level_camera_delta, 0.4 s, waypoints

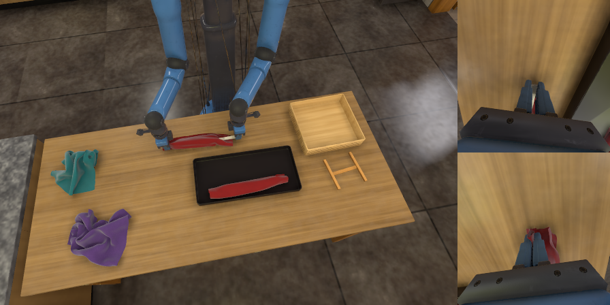R -318 1103 577, 0 100 0, -17 0 99, 7. L 22 1096 630, 0 100 0, 17 0 -99, 13. Base. Camera 1121, -2 90 44, 100 2 0

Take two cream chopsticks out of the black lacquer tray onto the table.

R500502500500500500501 L586500515500500500496 B500500500
